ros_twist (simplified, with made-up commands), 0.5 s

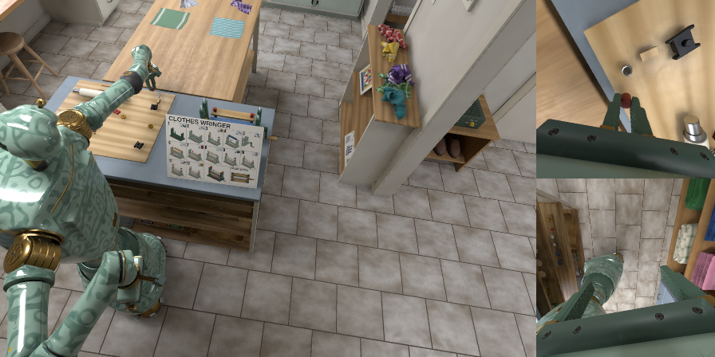R 341 -331 273, 0 -1 -100, 0 -100 1, 110. L 223 795 52, 0 1 -100, -78 -63 0, 16. Base. Camera 607 -566 1219, 13 53 -84, 99 -11 9

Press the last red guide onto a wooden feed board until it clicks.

right_twist: {linear: {x: 0.000, y: 0.000, z: 0.000}, angular: {x: 0.00, y: 0.00, z: 0.00}}
right_gripper: {position: 0.110}
left_twist: {linear: {x: 0.092, y: -0.193, z: 0.148}, angular: {x: 0.00, y: 0.00, z: -0.16}}
left_gripper: {position: 0.000}
cmd_vel: {linear: {x: 0.000, y: 0.000}, angular: {z: 0.000}}
